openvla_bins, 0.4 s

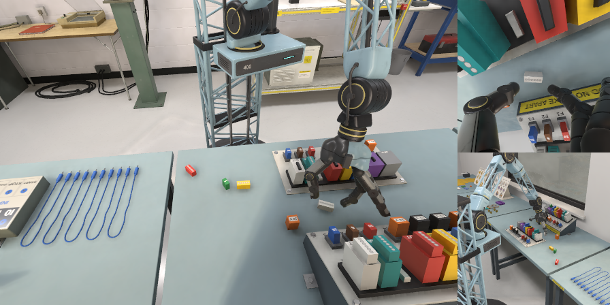R 284 120 635, -8 90 43, 93 22 -29, 55, tips 0 -40 176, 30 124 157, 0 38 178, -30 124 157. Camera 585, -3 -73 -68

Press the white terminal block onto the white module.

128 129 129 128 128 128 94 128 128 128 128 128 128 128 128 128 128 128 128
